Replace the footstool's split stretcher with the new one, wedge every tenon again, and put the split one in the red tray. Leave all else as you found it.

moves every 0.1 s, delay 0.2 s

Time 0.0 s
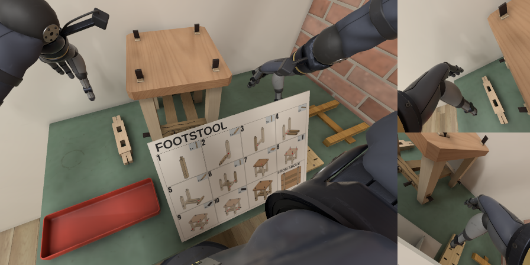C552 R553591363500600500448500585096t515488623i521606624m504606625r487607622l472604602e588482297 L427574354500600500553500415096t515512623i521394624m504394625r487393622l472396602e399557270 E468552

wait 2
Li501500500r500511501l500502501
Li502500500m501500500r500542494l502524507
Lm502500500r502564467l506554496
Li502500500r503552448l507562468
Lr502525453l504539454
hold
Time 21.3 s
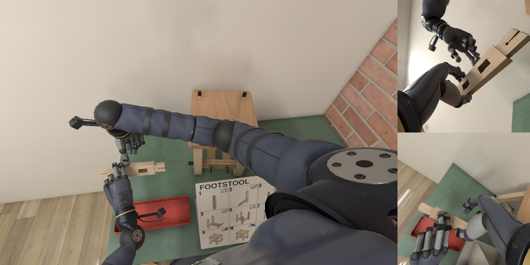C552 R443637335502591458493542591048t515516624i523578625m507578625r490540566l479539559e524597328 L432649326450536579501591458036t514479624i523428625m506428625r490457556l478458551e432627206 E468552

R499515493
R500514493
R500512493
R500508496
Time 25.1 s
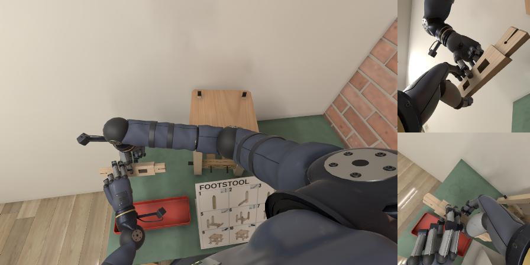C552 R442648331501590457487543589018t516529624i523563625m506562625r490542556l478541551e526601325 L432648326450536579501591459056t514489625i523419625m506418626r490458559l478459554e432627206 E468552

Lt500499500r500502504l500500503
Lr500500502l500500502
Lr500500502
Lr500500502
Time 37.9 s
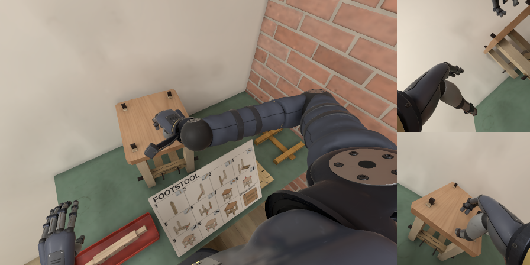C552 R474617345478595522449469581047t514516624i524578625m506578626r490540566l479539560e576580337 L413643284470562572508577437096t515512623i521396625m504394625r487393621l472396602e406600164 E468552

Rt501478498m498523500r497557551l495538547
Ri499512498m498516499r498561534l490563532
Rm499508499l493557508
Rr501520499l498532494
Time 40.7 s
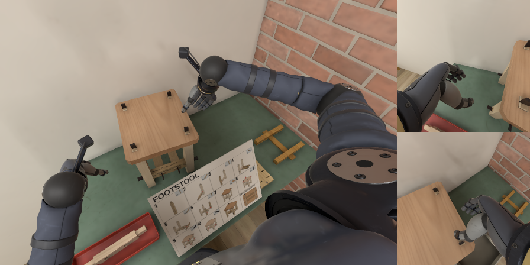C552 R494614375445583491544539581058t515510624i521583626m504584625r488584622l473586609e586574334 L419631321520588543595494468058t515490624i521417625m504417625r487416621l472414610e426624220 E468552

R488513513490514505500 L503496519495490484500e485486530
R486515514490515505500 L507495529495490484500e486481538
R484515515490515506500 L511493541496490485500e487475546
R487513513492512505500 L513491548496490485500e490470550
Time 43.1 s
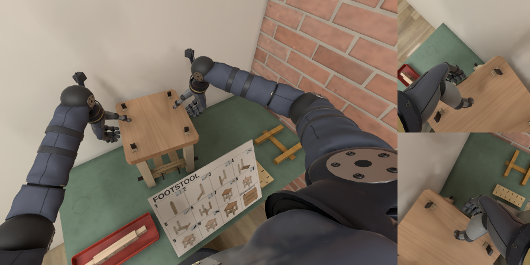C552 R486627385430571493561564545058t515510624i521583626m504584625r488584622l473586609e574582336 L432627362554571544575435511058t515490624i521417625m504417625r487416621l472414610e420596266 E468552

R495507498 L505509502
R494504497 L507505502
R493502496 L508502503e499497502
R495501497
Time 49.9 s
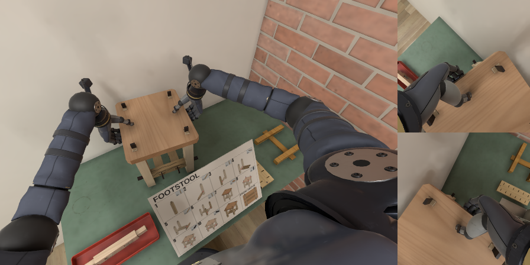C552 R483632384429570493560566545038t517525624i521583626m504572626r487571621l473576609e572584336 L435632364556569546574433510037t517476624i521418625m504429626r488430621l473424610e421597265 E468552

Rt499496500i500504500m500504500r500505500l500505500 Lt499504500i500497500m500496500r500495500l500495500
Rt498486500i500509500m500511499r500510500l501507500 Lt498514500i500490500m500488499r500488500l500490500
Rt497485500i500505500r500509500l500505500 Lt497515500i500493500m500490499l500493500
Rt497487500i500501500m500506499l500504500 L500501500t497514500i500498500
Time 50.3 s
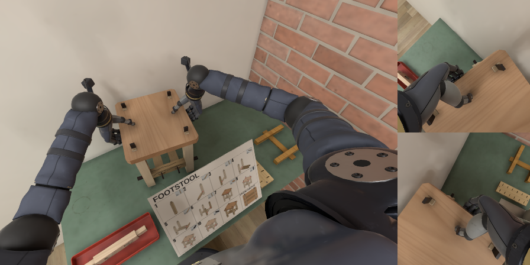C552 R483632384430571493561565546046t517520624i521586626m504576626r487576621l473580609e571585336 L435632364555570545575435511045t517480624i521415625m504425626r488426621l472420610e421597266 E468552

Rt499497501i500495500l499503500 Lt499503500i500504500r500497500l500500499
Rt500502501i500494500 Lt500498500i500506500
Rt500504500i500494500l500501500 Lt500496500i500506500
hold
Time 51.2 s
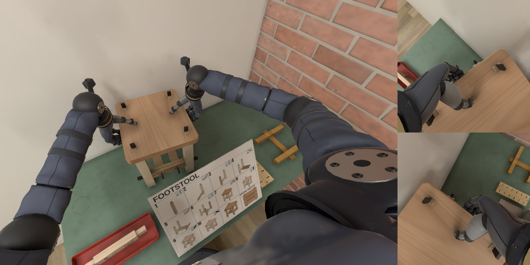C552 R483632384430572494562564546058t515510624i521583626m504583625r487583621l472586609e571584336 L435633364554571545575435511060t515491624i521416625m504416625r488416621l472414609e422597266 E468552

R506490502t500507500i500497500m500498500r500499500 L493489498t500491500i500504500m500502500
R503487501t500498500i500499500m500499500 L495483498t500501500i500501500
R502487501 L497477498
R501487500m500501500 L499472499
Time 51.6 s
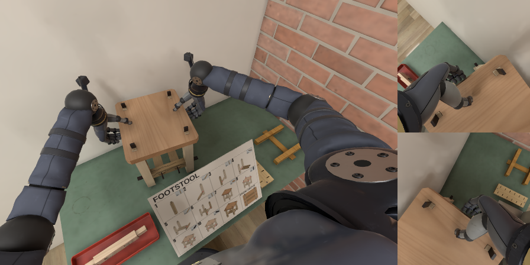C552 R486629385430572494562564546050t515516624i521581626m504581625r487582621l472584609e573583336 L432629363554571545576436511051t515484624i521419625m504418625r488418621l472416609e420596265 E468552

R501486500 L498472498501501500500e488487502
R500479500 L494485492506505501500e477496488
R502476501501499500500 L489501484510510502500e473511472
R510490505505494501500 L487509480513513502500e478522463
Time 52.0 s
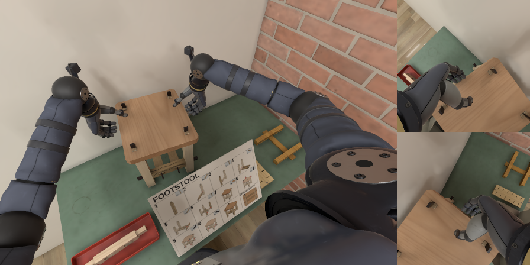C552 R486623385430571494562564546054t515512624i521581626m504581625r487582621l472584609e573581337 L430618362554571545576436509054t515487624i521419625m504418625r488418621l472416609e417593266 E468552

R519507510510490503500 L487509479514513503500e485524462
R525517513512488504500 L488510480514513503500e487522461
R525519514513488505500 L490510482513513503500
R519521514513488505500 L491511483513513503500
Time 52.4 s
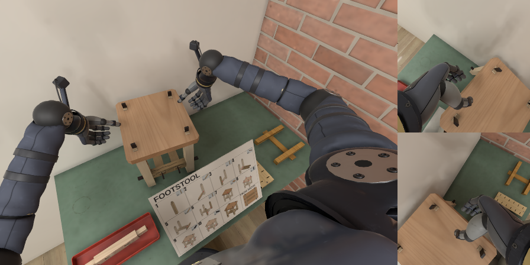C552 R492621389429570493555560558054t515512624i521581626m504582625r487582621l472584609e580579336 L426621354560564548578440483054t515487624i521419625m504418625r488418621l472416609e408600253 E468552

R512522513513487505500 L492512484514512503500
R506523512513487504500 L495514486514512503500
R502524512513488504500 L499516488513513503500
R499525512513488505500 L503517491513513503500
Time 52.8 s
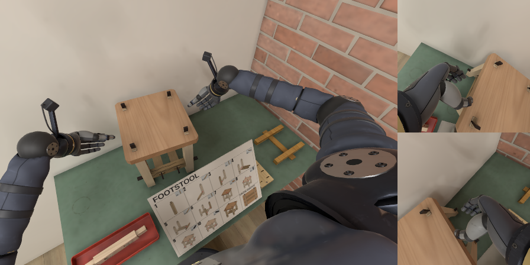C552 R499630394426566492538551577054t515512624i521581626m504582625r487582621l472584609e589579330 L422626347566558548575450458054t515487624i521419625m504418625r488418621l472416609e402606237 E468552

R496523512513488505500 L506518493513513503500
R491518512513488505500 L507519493513513503500
R486515511513488504500 L506519492514512502500
R482511510513488504500e484507505 L507519491514512502500
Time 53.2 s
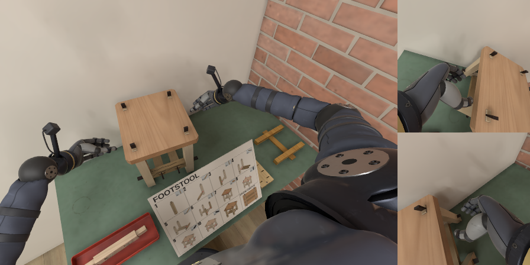C552 R498639399423563491519537591054t515512624i521581626m504582625r487582621l472584609e589583328 L424633343572552545567464435054t515487624i521419625m504418625r488418621l472416609e401610226 E468552

R480508509512488505500 L510519491513513503500
R481507510512489504500 L513518491513512503500
R482507511512489504500 L516518491513511503500
R481507511513489504500 L518519491512512503500
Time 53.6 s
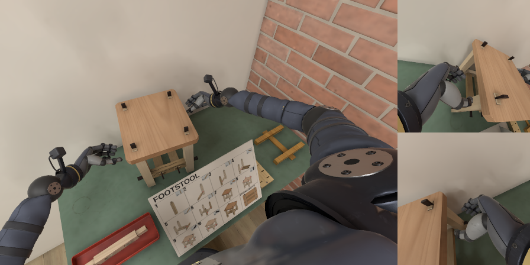C552 R490644404421560488500520598054t515512624i521581626m504582625r487582621l472584609e583587330 L428641340579547541554481418054t515487624i521419625m504418625r488418621l472416609e401611220 E468552

R481507510513489504500 L519519491512512503500
R487506505509492502500 L514513493509508502500
R494502501504496501500 L507505496505504501500
R500500500
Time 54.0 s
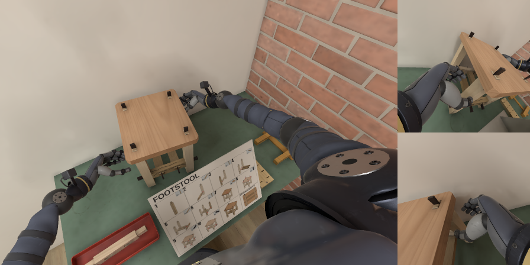C552 R482646408419557485484502599054t515512624i521581626m504582625r487582621l472584609e570596328 L436649335583543535540498408054t515487624i521419625m504418625r488418621l472416609e405614218 E468552

hold
R500500500
R494504499 L505503503
R487509497 L512506506
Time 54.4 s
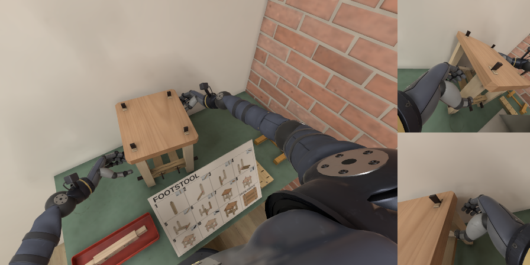C552 R481647408419557485482500598054t515512624i521581626m504582625r487582621l472584609e567599328 L437649335584542535538501408054t515487624i521419625m504418625r488418621l472416609e408616217 E468552

R484511497 L516508507
R485511497 L516508507
R487510497501501500500 L515507506
R489508497 L512506505
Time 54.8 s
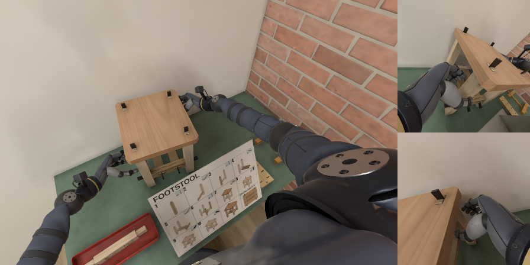C552 R476650407419557485482501598054t515512624i521581626m504582625r487582621l472584609e563600327 L442651337584542535538501408054t515487624i521419625m504418625r488418621l472416609e410617219 E468552

R492505498500500500500 L508503503
L503501501
hold
hold
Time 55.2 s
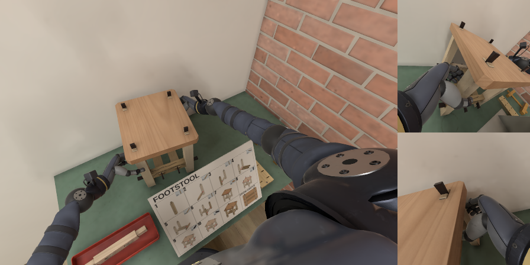C552 R472653406419557485482500598054t515512624i521581626m504582625r487582621l472584609e558602327 L446654339584542535538500408054t515487624i521419625m504418625r488418621l472416609e414619222 E468552

hold
hold
R501500500
L500500500
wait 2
Rt500505500i500495500m500495500r500495500l500496500 Lt500495500i500505500m500505500r500505500l500506500
R500500500
Rt500505500i500495500m500495500r500495500l500496500 Li500505500m500505500r500505500l500506500
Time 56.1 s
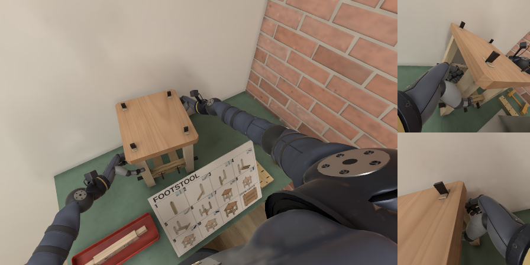C552 R472653406419557485482500598054t515512624i521581626m504582625r487582621l472584609e558602327 L446654339584543535538500408054t515487624i521419625m504418625r488418621l472416609e414619222 E468552

Rt500504500i500494500m500495500r500495500l500496500 Lt500496500i500505500m500505500r500505500l500506500
Rt500504500i500494500m500495500r500495500l500496500 Li500505500m500505500r500505500l500506500
Rt500504500i500494500m500495500r500495500l500496500 Lt500497500i500505500m500505500r500505500l500506500
R500500500t500504500i500493500m500499500r500495500l500496500 Lt500497500i500505500m500505500r500505500l500506500
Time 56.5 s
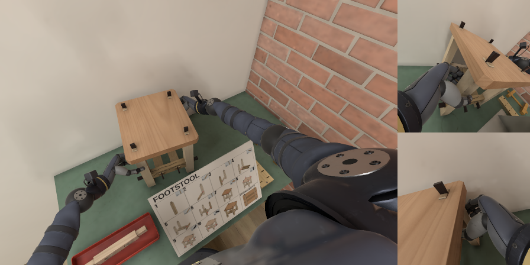C552 R473654406419557485482500598040t515519624i521572626m504574625r487574621l472577609e558602327 L446654339584543535538500408040t515481624i521427625m504426625r488426622l472426609e414619222 E468552

Rt500504500i500498500m500501500r500495500l500495500 Lt500497500i500505500m500505500r500505500l500505500
Rt500501500m500501500r500495500l500495500 Lt500496500i501500500m501500500r500505500l500505500
Rt500509498i500493498m500496499r500495500l500493500 Lt500500501i500502500m500501500r500501500
Rt501521494i500486496m500493498 Lt501486498i500508498m500504499r500502499
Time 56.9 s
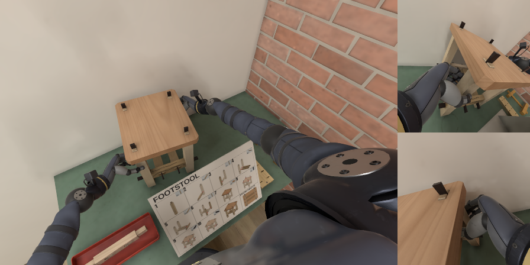C552 R473654406419557485482500598036t515521624i521570626m504574625r487569622l472573609e558602326 L446654339584543535538501408034t515479624i521430626m504430625r488430622l472431609e414619222 E468552

Rt502525493i499484495m500492498 Lt502474492i499516495m500509497r500504499
Rt502526492i499483495m500493498r501496499 Lt503466488i499519494m500510497r500505499
Rt503529491i499482495m500492498r501495499 Li499519494
Rt503532488i499480493m500491497 Lt504467488i500521494m500512497r501506499l500502500
Rr501494498
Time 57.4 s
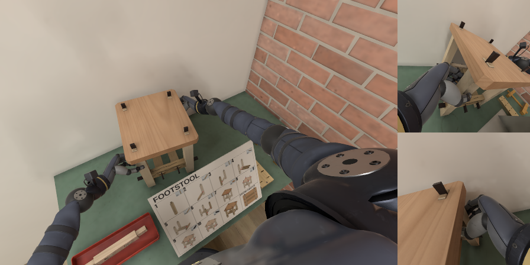C552 R473654406420558485482500598032t515524624i521569626m504571625r487569622l472567609e558602327 L446654339584543535538501408030t515476624i521431625m504431625r487430622l472434609e414619222 E468552

Lm501512496
R500498499 L500499499
R500495499 L501495499e492496500
R500491499 L501491499e490495499
R501487498 L501487498500500500500
R502484497 L502484496
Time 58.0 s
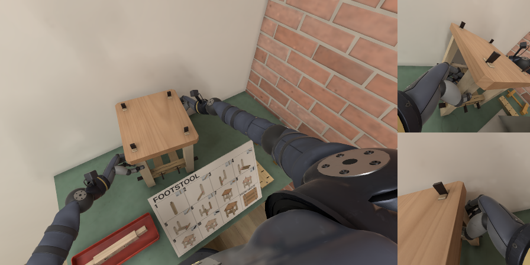C552 R473653406420558485482500598031t515524624i521569625m504571625r487569622l472567609e559602326 L446653339583543535538500408030t515476624i522432626m504431626r488431622l472436609e413618221 E468552

R504483493 L504484493
R505483491 L504486491t507465487r500506498
R505485493t506532489i500480494r501495499 L502487493
hold
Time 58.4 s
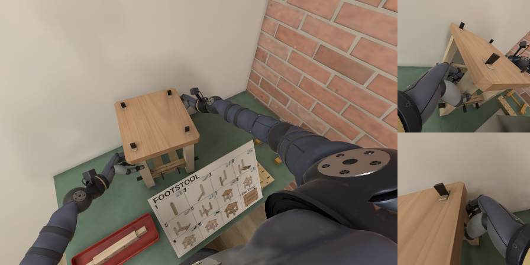C552 R473650404420558485482501598031t513524624i520568625m503571625r487569622l472567609e564600326 L447650337583543534538500408030t513477624i522432626m504431625r488431622l472436609e410616219 E468552

R502494499
L500497498
hold
Lt508465486r500505499
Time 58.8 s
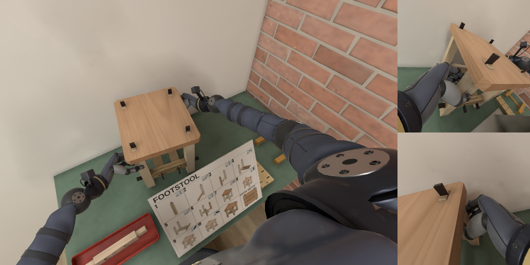C552 R474648403420558485482500598031t513524624i520568626m503571625r487569622l472567609e567598327 L448648336583543535538500408030t513477624i522432626m504431625r488431622l472436609e408616218 E468552

Rt507532488
R501494497 L500496496
R501493496 L500495495
R502493495 L500495494t509465487r501506498
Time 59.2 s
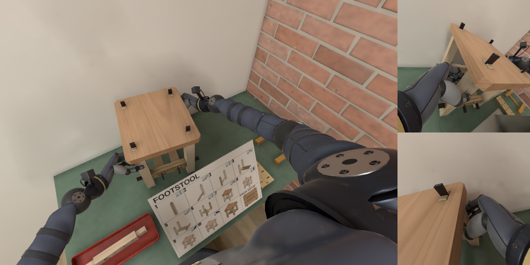C552 R474648403420558485482500598031t513524624i520568626m503571625r487569622l472567609e567599327 L448648336583543535538500408030t513477624i522432626m504431625r487431622l472436609e408616218 E468552

L501495495
hold
hold
hold
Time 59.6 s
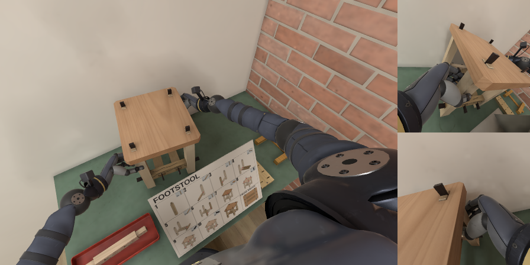C552 R475647402420558485482500598031t513524624i520568626m503571625r487569622l472567609e568598327 L448647335583543535538500408030t514477624i522432626m504432625r488431622l472436609e408616217 E468552

Rt508532488r501495498
R501494498
hold
Lt510465486i498520493m500510496r500505499
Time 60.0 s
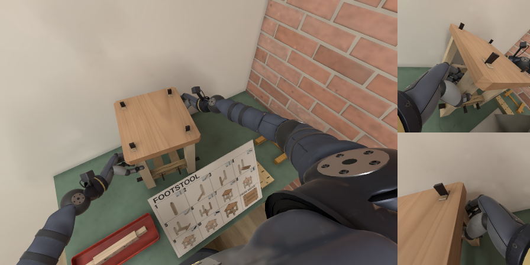C552 R475647402420558485482500598031t513524624i520568626m503571625r487568621l472567609e568598327 L448647335583543535538500408030t514477624i522432626m504432625r488432622l472436609e408616217 E468552

hold
B500500501
Rr501496499 B500500503
B500500504
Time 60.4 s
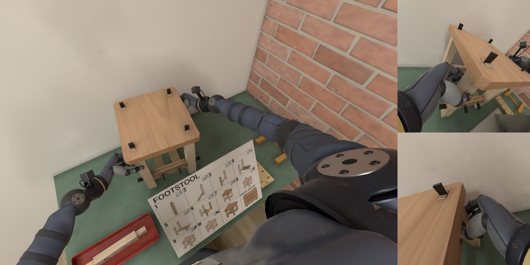C552 R474647402420558485482500598031t514524624i520568626m503571625r487568621l472567609e568598327 L448647335583543535538500408030t515477624i520432625m503432625r487432622l472436609e408616217 E468552

B500500504
B500500504
B500500505
B500500506
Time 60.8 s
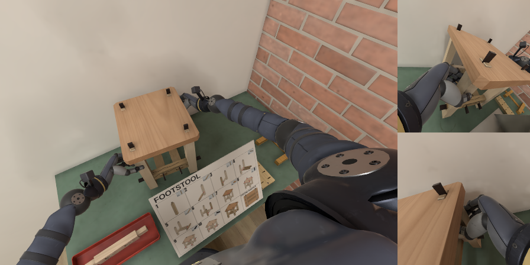C552 R474647402420558485482500598031t514524624i520569626m503571625r487568621l472567609e568598327 L448647335583543535538500408030t515477624i520432625m503432625r487432622l472436609e408616217 E468552

B500500507
B500500507
B500500508
Lt507465487 B500500508
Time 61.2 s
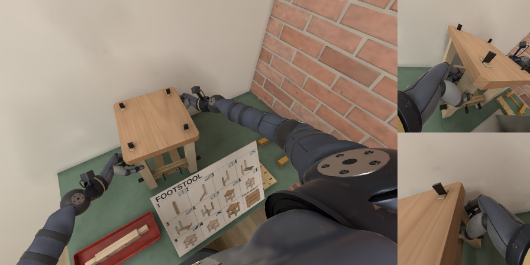C552 R474647402420558485482500598031t514524624i520569626m503571625r487568621l472567609e568598327 L448647335583543535538500408030t516477624i520432625m503432625r487432622l472436609e408616217 E468552

B500500508
B500500508
B500500509
B500500509
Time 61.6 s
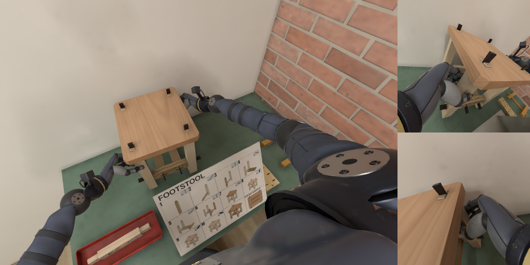C552 R474647402420558485482500598031t514524624i520569626m503571625r487568621l472567609e568598327 L448647335584543535538500408030t515477624i520432625m503432625r487432622l472436609e408616217 E468552

B500500509
B500500509
B500500509
B500500509
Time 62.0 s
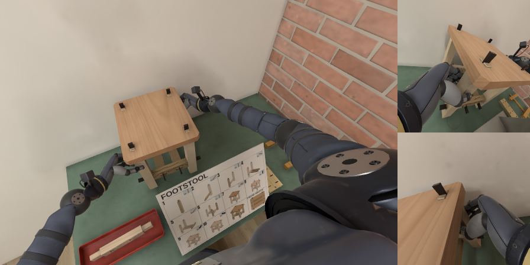C552 R474647402420558485482500598031t514524624i520569626m503571625r487568621l472567609e568598327 L448647335583543535538500408030t515477624i520432625m503432625r487432622l472436609e408616217 E468552

B500500509
B500500509
B500500508
B500500508
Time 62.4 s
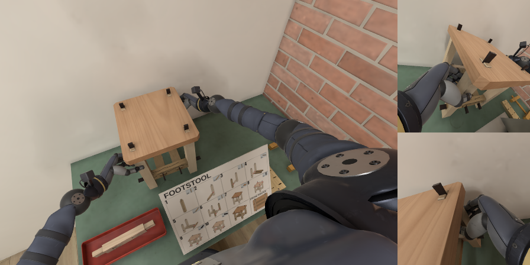C552 R474647402420558485482500598031t514524624i520569626m503571625r487568621l472567609e567598327 L448647335583543535538500408030t515477624i520432625m503432625r487432622l472436609e408616217 E468552

B500500508
Rt508532488i500479493r500497499 B500500508
B500500507
B500500506
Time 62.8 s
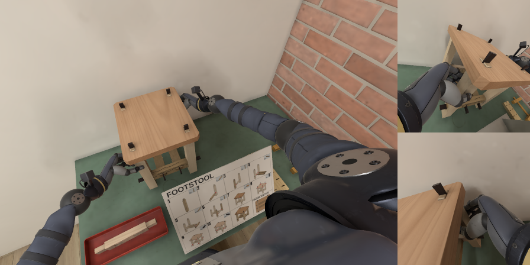C552 R474647402420558485482500598031t514524624i520569626m503571625r487568621l472567609e567598327 L448647335583543535538500408030t515477624i520432625m503432625r487432622l472436609e408616217 E468552

B500500506
B500500505
B500500505
B500500504
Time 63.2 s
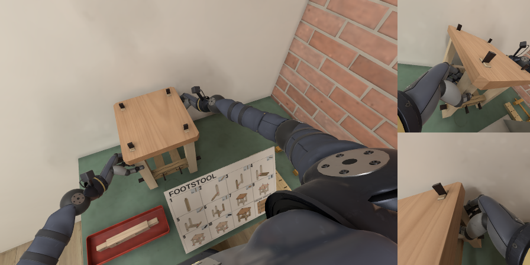C552 R474647402420558485482500598031t514524624i521569626m503571625r487568621l472567609e568598327 L448647335583543534538500408030t515477624i520432625m503432625r487432622l472436609e408616217 E468552

B500500504
Lt506465487i500520494m501510497
B500500502
hold
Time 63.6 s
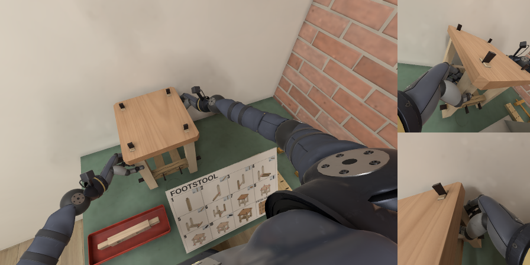C552 R474647402420558485482500598031t514524624i521569626m503571625r487568621l472567609e568598327 L448647335584543534538500408030t515477624i520432625m503432625r487432622l472436609e408616217 E468552

hold
hold
B500500501
hold
B500500502
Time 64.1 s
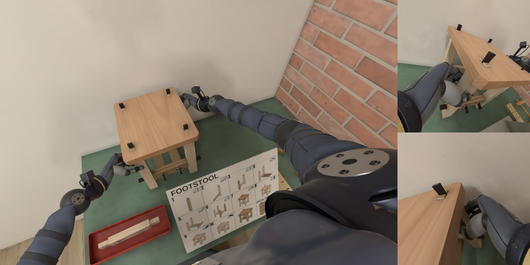C552 R474647402420558485482500598031t514524624i521569626m503571625r487568621l472567609e568598327 L448647335583543535538500408030t514476624i519431626m504431626r487432622l472436609e408616217 E468552

B500500503
B500500504
B500500505
B500500506
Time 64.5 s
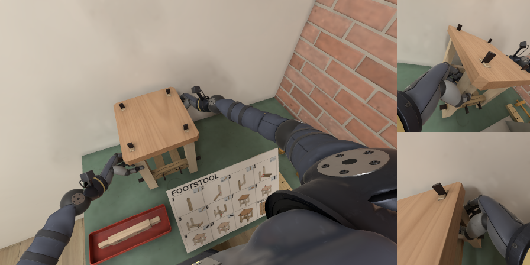C552 R474647402420558485482500598031t514524624i521569626m503571625r487568621l472567609e568598327 L448647335583543535538500408030t514476624i519431626m504431626r487432622l472436609e408616217 E468552

B500500506
B500500506
B500500506
B500500507
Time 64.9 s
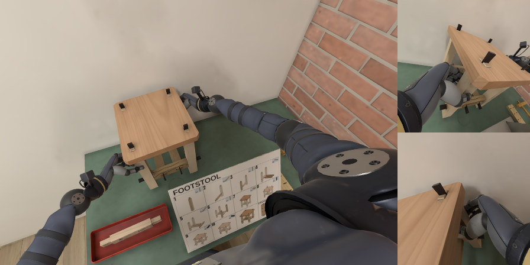C552 R474647402420558485482500598031t514524624i521569626m503571625r487568621l472567609e568598327 L448647335583543535538500408030t514476624i519431626m504431626r487432622l472436609e408616217 E468552

Rt509532488r501497500 B500500508
B500500508
B500500508
B500500508
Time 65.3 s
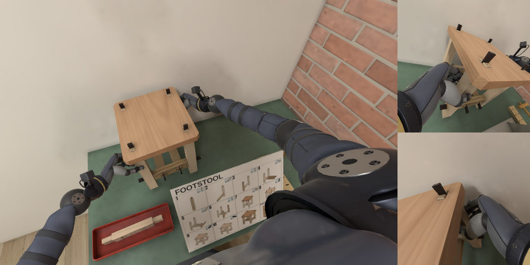C552 R474647402420558485482500598031t514524624i521569626m503571625r487568621l472567609e568598327 L448647335583543535538500408030t514476624i519431626m504431626r487432622l472436609e408616217 E468552

B500500509
B500500509
R502495498500501501500 B500500509
B500500509
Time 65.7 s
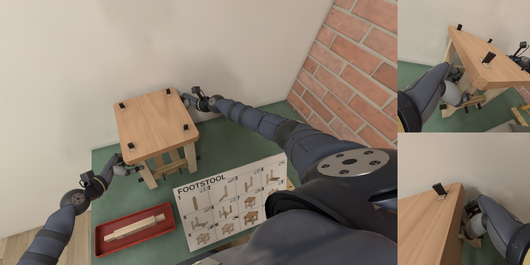C552 R474647402420558485482500598031t515524624i521569626m503571625r487568621l472567609e568598327 L448647335583543535538500408030t514476624i519432626m504431626r487432622l472436609e408616217 E468552

B500500509
B500500509
B500500509
B500500509
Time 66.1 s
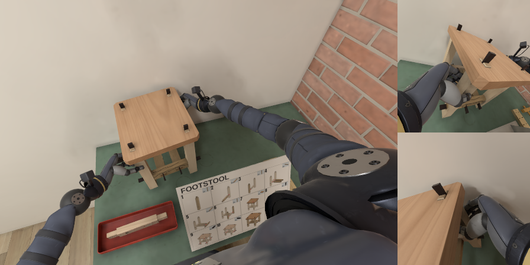C552 R475647402419557485482500598031t515524624i521569626m503571625r487568621l472567609e568598327 L448647335583543535538500408030t514476624i519431626m504431626r487432622l472436609e408616217 E468552

B500500509
B500500509
B500500508
B500500507
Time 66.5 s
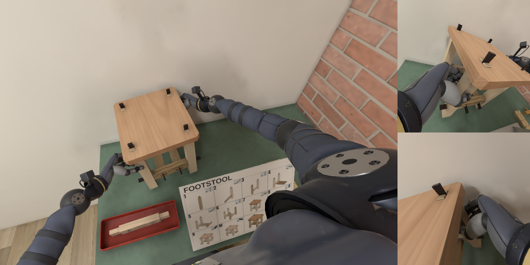C552 R475647402419557485482500598031t515524624i521569626m503571625r487568621l472567609e568598327 L448647335583543535538500408030t514476624i519431626m504431626r487432622l472436609e408616217 E468552

B500500507
B500500507
B500500507
B500500506
